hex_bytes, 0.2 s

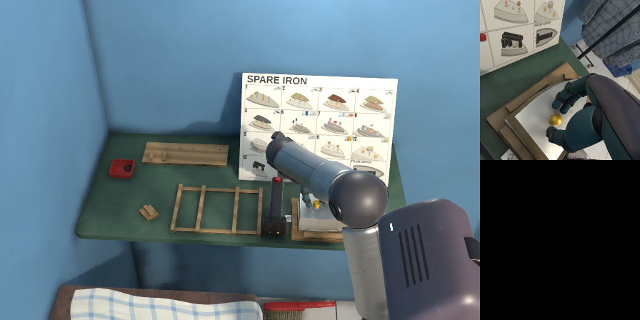R 198 1093 1041, -1 100 0, 96 1 29, 27, tips 15 26 124, 24 68 125, 7 68 125, -10 40 66, -22 39 59. Base. Camera 2014, 0 67 74, 100 0 0

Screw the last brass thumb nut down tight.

7F88027FA8097F22C6B84800800800800800800800800800800800800800800800800800800
